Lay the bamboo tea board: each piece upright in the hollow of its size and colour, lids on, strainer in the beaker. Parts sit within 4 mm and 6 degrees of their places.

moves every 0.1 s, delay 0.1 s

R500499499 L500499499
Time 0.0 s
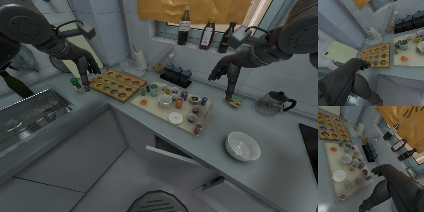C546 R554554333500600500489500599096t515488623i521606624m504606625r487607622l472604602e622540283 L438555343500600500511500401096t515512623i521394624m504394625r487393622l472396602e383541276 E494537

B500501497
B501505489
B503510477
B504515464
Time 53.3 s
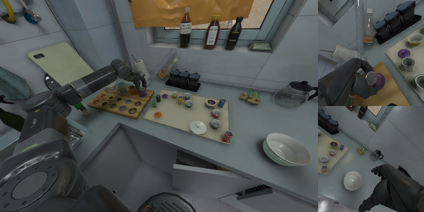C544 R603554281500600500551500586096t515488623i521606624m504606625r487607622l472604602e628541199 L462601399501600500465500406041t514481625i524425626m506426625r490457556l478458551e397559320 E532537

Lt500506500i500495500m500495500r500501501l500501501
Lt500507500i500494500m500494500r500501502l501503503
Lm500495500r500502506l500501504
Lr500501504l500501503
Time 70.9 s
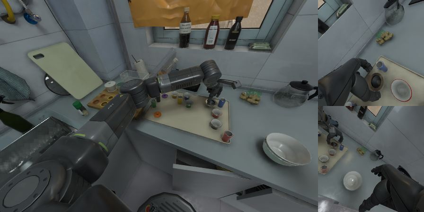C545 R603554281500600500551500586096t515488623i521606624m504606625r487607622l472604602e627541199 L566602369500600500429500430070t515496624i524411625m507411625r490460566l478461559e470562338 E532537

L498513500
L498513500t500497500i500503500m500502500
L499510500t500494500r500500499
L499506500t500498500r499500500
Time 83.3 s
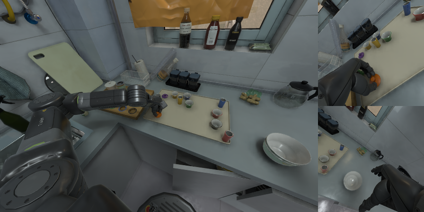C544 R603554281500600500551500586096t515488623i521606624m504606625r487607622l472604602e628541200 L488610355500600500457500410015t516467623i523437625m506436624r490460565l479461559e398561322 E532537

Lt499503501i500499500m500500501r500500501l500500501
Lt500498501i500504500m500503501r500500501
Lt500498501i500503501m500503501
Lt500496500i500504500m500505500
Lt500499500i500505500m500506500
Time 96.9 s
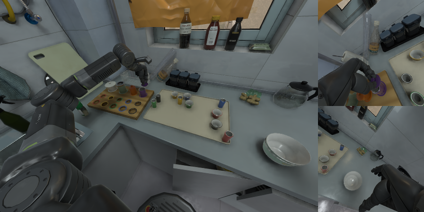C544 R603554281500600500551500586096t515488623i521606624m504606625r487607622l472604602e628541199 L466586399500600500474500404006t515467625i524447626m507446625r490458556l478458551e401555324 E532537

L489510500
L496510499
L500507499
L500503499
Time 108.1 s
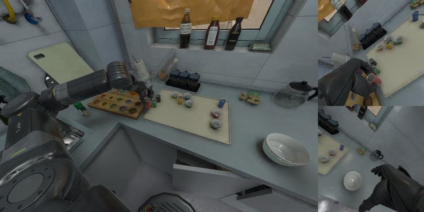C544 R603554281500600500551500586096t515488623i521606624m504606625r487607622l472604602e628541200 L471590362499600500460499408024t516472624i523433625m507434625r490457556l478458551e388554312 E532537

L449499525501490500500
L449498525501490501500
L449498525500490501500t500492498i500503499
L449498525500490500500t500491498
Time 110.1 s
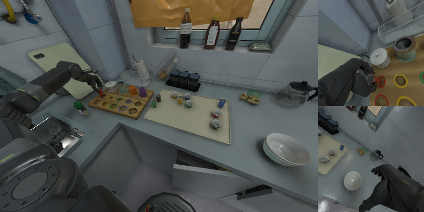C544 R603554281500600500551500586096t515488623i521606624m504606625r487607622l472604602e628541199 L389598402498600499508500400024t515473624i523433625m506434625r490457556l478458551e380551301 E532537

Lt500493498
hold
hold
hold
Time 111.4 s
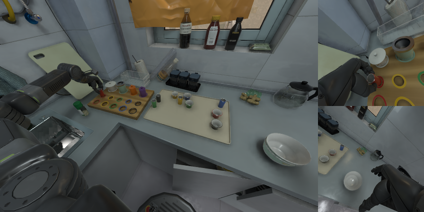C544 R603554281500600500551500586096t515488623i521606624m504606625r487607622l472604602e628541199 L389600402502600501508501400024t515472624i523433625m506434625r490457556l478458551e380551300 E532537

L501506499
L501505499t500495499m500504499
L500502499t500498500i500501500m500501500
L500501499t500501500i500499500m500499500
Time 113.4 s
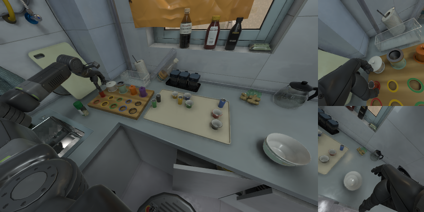C544 R603554281500600500551500586096t515488623i521606624m504606625r487607622l472604602e628541199 L403588401502600501503501400058t515489624i523417626m506417626r490460566l479461560e381551302 E532537

L559491495500507500500
L559494495500507500500
L559497495500507500500
L560498495500508500500
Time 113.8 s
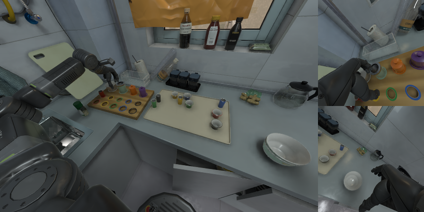C544 R603554281500600500551500586096t515488623i521606624m504606625r487607622l472604602e628541200 L427586400501600501494501400060t515491624i523416626m506416626r490460566l479461560e385553308 E532537

L560499494499508500500e517503521
L560500494499508500500e520502522
L559499494500508500500e522501523
L558501494500508500500
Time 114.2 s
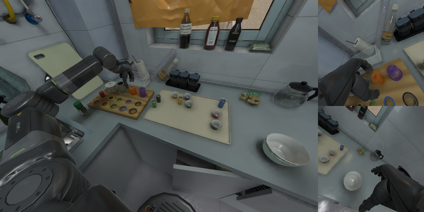C544 R603554281500600500551500586096t515488623i521606624m504606625r487607622l472604602e628541200 L452587398501600500482500402060t515491624i523416626m506416626r490460566l479461560e393554318 E532537

L559500495500508500500
L559500495500508500500
L559502494500508500500
L559502494500508500500
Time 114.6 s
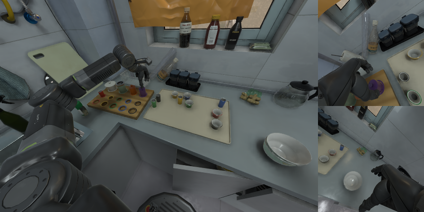C545 R603554281500600500551500586096t515488623i521606624m504606625r487607622l472604602e628540199 L476587396501600500471500404060t515491624i523416626m506416626r490460566l479461560e405556327 E532537

L559504494500507500500
L558505495500506500500
L558509494500506500500e541502517
L556512495501506500500
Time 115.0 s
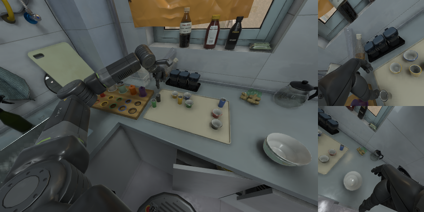C545 R603554281500600500551500586096t515488623i521606624m504606625r487607622l472604602e627540199 L500590394500600499462499407060t515491624i523416626m506416626r490460566l479461560e422557335 E532537

L548516495501505500500
L535522496500504500500
L519521497
L507516499
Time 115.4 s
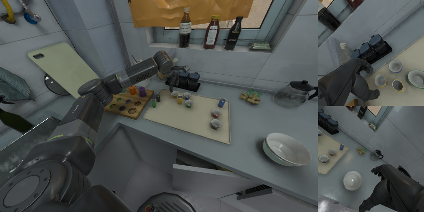C545 R603554281500600500551500586096t515488623i521606624m504606625r487607622l472604602e627541199 L516598393500600500457499410060t515491624i523416626m506416626r490460566l479461560e433561339 E532537

L501510499
L499505499
L499502499
hold
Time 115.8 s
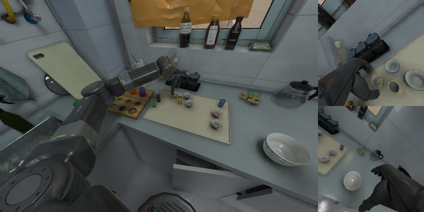C545 R603554281500600500551500586096t515488623i521606624m504606625r487607622l472604602e627541199 L516601393500600500457500410060t515491624i523416626m506416626r490460566l479461560e433562338 E532537

hold
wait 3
L498499500
hold
hold
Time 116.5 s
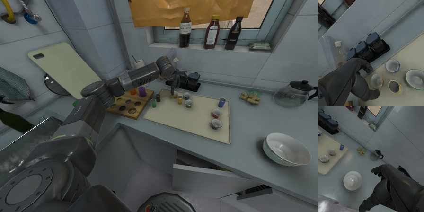C545 R603554281500600500551500586096t515488623i521606624m504606625r487607622l472604602e627541199 L516602393500600500457500410060t515491624i523416626m506416626r490460566l479461560e433562338 E532537

hold
L500505499
L500510499
L499514499
L499513499t500498500i500502500m500502500
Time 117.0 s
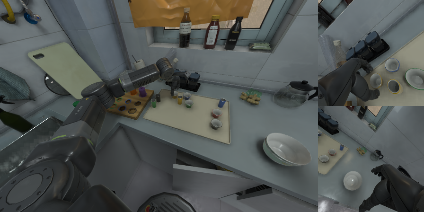C545 R603554281500600500551500586096t515488623i521606624m504606625r487607622l472604602e627541199 L516605393500600500457500410060t515491624i523416626m506416626r490460566l479461560e433564338 E532537

L499511499t500495500i500501500
L500507499t501490500i500503500m500504499r500500498l500499498
Lt500499500i501500500m500501500r500500499l500499500
Li500501500r500500501
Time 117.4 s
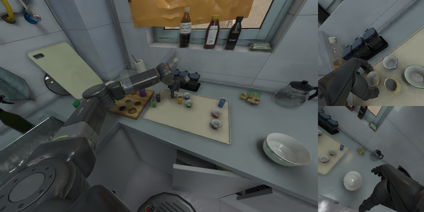C545 R603554281500600500551500586096t515488623i521606624m504606625r487607622l472604602e627541199 L516609393500600500457500410051t515484624i523418626m506419625r490460565l479461559e433566338 E532537

Lt500499500i500502500m500503500r500500501l500500501
Lt500491500i500508500m500509500
Lt500489500i500512500m500512500
Lt500491500i500512500m500507500
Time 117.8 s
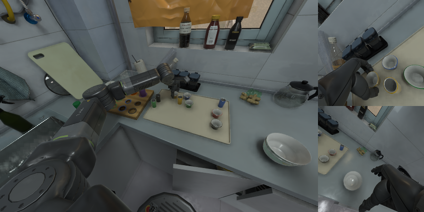C545 R603554281500600500551500586096t515488623i521606624m504606625r487607622l472604602e627541199 L516609393500600500457500410042t515481624i524423626m506425626r490460566l478460560e433566338 E532537

Lt500501500i500501500m500501500
Lt501495499i500500499m500502499r500500499l501500499
Lt501490498i499502499m500504498r500500497l501500497
Lt501487498i499505499m500505498
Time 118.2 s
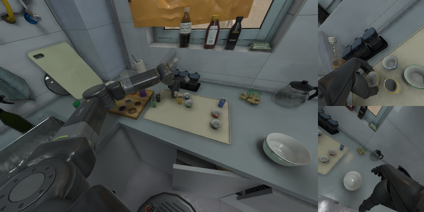C545 R603554281500600500551500586096t515488623i521606624m504606625r487607622l472604602e627541199 L516609393500600500457500410039t515480624i524426625m506427626r490460565l479460559e433566338 E532537

Lt500489498r500500497l500500497
L499496499t500489498i499506499m500507498r500500497
L499491499r500500497l501500498
L499485500r500500497l501499498e501491501
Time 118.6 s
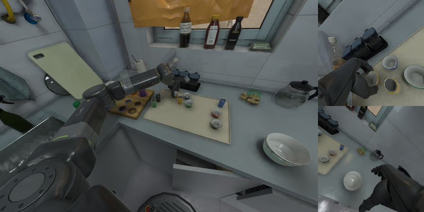C545 R603554281500600500551500586096t515488623i521606624m504606625r487607622l472604602e627541199 L516608393500600500457500410037t515479624i524426625m506427625r490460561l479460556e433565338 E532537

L500481500r500500497l500499498
L499482500
L500488499r500499498l500500498
L499493499
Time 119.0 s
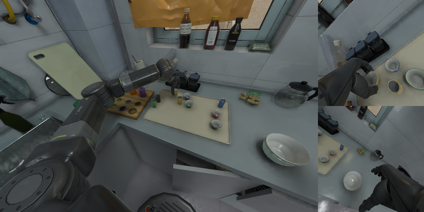C544 R603554281500600500551500586096t515488623i521606624m504606625r487607622l472604602e627541199 L516602393500600500457500410037t515479624i523426625m506427625r490460558l479459553e433562339 E532537

hold
Li500506499r499499499l500499499
hold
hold
L499492499r500498499
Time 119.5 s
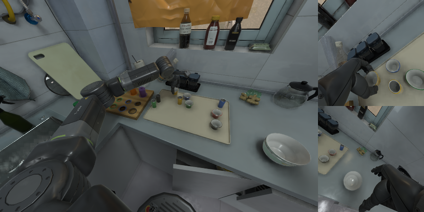C544 R603554281500600500551500586096t515488623i521606624m504606625r487607622l472604602e627541199 L516601393500600500457500410037t515479624i524426625m506427625r490459557l478459551e433562339 E532537

L496485499
L485474498500499500500
L473468496500497500500
L459469495500496500500
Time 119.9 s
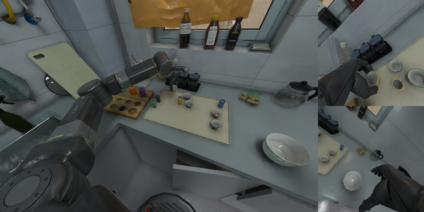C544 R603554281500600500551500586096t515488623i521606624m504606625r487607622l472604602e627541199 L510592393500600500459500409037t515479624i524426625m506427625r490457556l478458551e429559338 E532537

L450476494500495500500
L444483494500493500500
L443488494500492500500e456492480
L443492494500492500500
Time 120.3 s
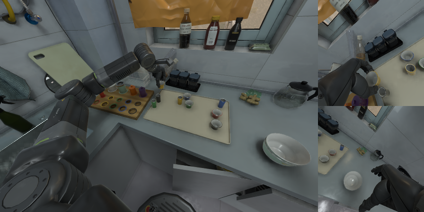C544 R603554281500600500551500586096t515488623i521606624m504606625r487607622l472604602e628541199 L489585390500600500467501406037t515479624i524426625m506427625r490457556l478458551e412556331 E532537

L441494494500492501500
L441496493499492501500
L442497493499492500500
L443498493500492500500
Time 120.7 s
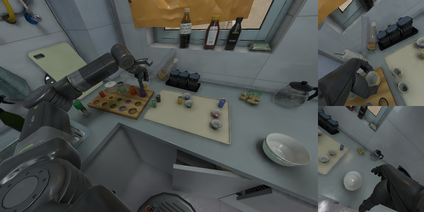C544 R603554281500600500551500586096t515488623i521606624m504606625r487607622l472604602e628541199 L464583388500600500478500402037t515479624i524426625m506427625r490457556l478458551e396554320 E532537

L443499493500492500500
L442498493500491500500
L442499493500491501500
L442501493500492501500
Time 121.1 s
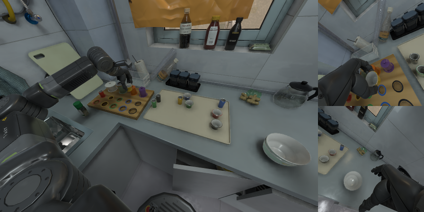C544 R603554281500600500551500586096t515488623i521606624m504606625r487607622l472604602e628541200 L441584385500600500490500400037t515479624i524426625m506427625r490457556l478458551e384552306 E532537

L442503493500492500500
L442506494500492500500
L443510494500493500500e485496469
L445516494500494501500e487498470
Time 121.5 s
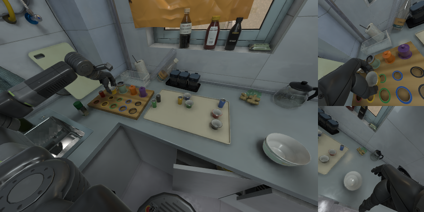C544 R603554281500600500551500586096t515488623i521606624m504606625r487607622l472604602e628541200 L417587383500600500501500400037t515479624i524426625m506427625r490457556l478458551e376549292 E532537

L452522494500494500500e490498474
L465526495
L479527497500498501500
L492522499500499501500
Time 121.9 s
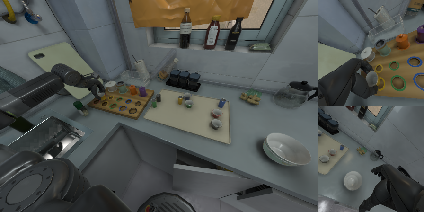C544 R603554281500600500551500586096t515488623i521606624m504606625r487607622l472604602e628541200 L401597381500600500507500400037t515479624i524426625m506427625r490457556l478458551e373548283 E532537

L498514499
L500507499
L501503499
hold
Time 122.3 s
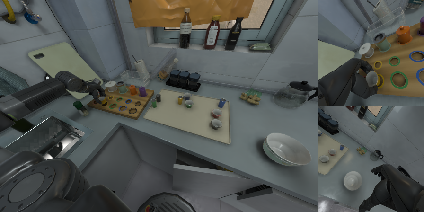C544 R603554281500600500551500586096t515488623i521606624m504606625r487607622l472604602e628541200 L400602381499600500508500400037t515479624i524426625m506427625r490457556l478458551e373548283 E532537

hold
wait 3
L502498500
L503498500
hold
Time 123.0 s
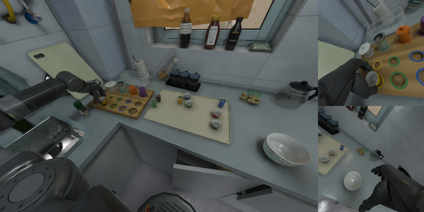C544 R603554281500600500551500586096t515488623i521606624m504606625r487607622l472604602e628541200 L401602381499600500508500400037t515479624i524426625m506427625r490457556l478458551e373548284 E532537

L501499499
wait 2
L500502499
L500506499
L500508500
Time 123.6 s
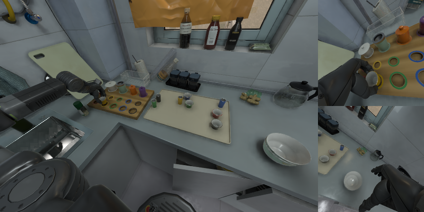C544 R603554281500600500551500586096t515488623i521606624m504606625r487607622l472604602e628541200 L401603381499600500508500400037t515479624i524426625m506427625r490457556l478458551e373548284 E532537

L500508500
L501507500
L501505499t501492498i499505499m500505499
L501502499t500497500i500502500m500502500
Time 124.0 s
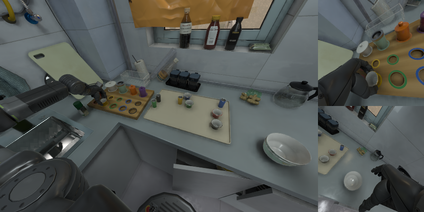C544 R603554281500600500551500586096t515488623i521606624m504606625r487607622l472604602e628541200 L401606381499600500508500400037t515479624i524426625m506427625r490457556l478458551e373548284 E532537

L500501499t500501500i500499500m500499500
Lt500501500i500498500m500499500
Lt500501500i500498500m500498500
Lt500502500i500497500m500497500
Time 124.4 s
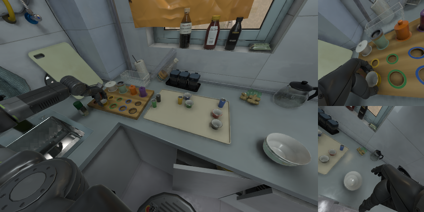C544 R603554281500600500551500586096t515488623i521606624m504606625r487607622l472604602e628541200 L401607381499600500508500400041t515481624i524424625m506425626r490457556l478458551e373548284 E532537

Lt500505500i500495500m500494500r500501501l500501501
Lt500509500i500492500m500491500r500501502l500501504
Lr500502506l500501503
Lr500501504l501501506
Ll501501504
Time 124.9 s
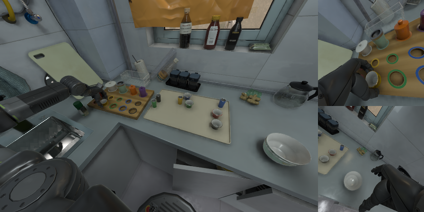C544 R603554281500600500551500586096t515488623i521606624m504606625r487607622l472604602e628541200 L401607381499600500508500400058t515489624i524416625m506416626r490459560l478460555e373548284 E532537

L501495500r500502503l501501504
L501489500r500502503
L504482499i499500500r500501503
L509476498
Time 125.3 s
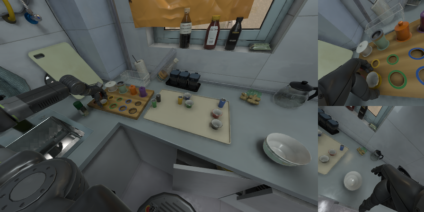C544 R603554281500600500551500586096t515488623i521606624m504606625r487607622l472604602e628541200 L401604381499600500508500400060t515490624i524416625m506416626r490461564l479461559e373548284 E532537

L521474498500501500500t500495500i500505500m500505500r500499502
L537476499500502500500i500505500
L549481499500503500500t500495500i500505500m500505500
L554487498500503500500t500496500i500504500m500505500
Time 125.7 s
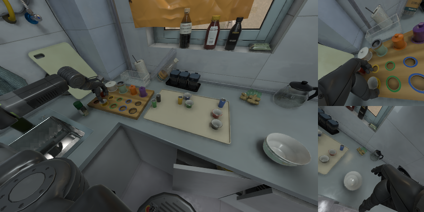C544 R603554281500600500551500586096t515488623i521606624m504606625r487607622l472604602e628541200 L411595381499600500506500400051t515486624i524420625m506420626r490460566l479461559e375548288 E532537

L556490498500503500500t500499500i500501500m500501500
L557492498500504500500t500494500i500503500m500503499r500500499l500500499
L556494498500504500500t499500500i500501500m500501500r499500500l500500501
L557496497500504500500t500496500i500503500m500503500r500500499l500500499
